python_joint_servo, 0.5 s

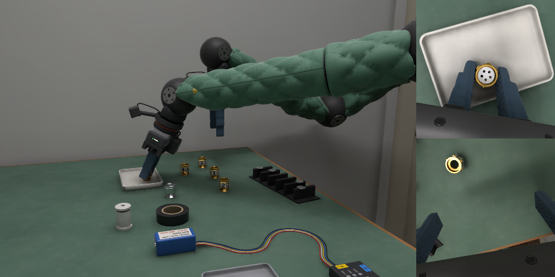R joints 47 20 -27 82 37 -116 25, 907 -245 925, 0 0 -100, 0 -100 0, 110. L joints 75 -2 -85 35 68 -56 22, 1103 -112 845, 41 -14 -90, -33 -95 0, 24. Torso joints 721. Camera 1060 748 1113, -12 -97 -21, -99 13 -1
right.servo_j([0.823, 0.356, -0.475, 1.433, 0.650, -2.030, 0.432])
right.gripper.move(0.110)
left.servo_j([1.310, -0.033, -1.492, 0.609, 1.179, -0.972, 0.383])
left.gripper.move(0.024)
torso.move(0.721)

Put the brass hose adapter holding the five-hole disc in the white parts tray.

left.servo_j([1.328, -0.009, -1.484, 0.662, 1.170, -1.003, 0.407])
left.gripper.move(0.038)
